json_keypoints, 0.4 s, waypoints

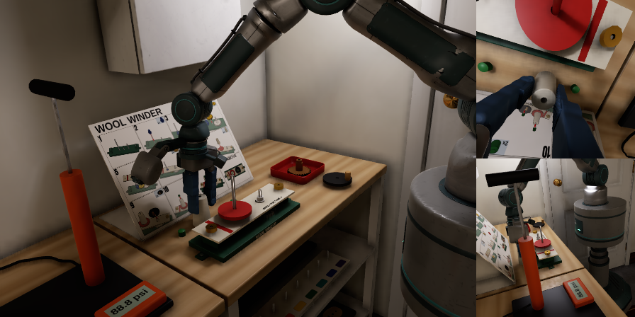R 563 350 53, 0 9 -100, -5 99 9, 38. Base. Camera -129 870 517, 66 -65 -37, -71 -70 -6
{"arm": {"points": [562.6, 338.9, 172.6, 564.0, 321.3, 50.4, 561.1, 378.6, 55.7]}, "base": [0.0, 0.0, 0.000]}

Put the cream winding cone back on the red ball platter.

{"arm": {"points": [562.5, 338.3, 183.3, 563.6, 327.5, 61.8, 561.3, 371.2, 65.8]}, "base": [0.2, 0.0, 0.000]}
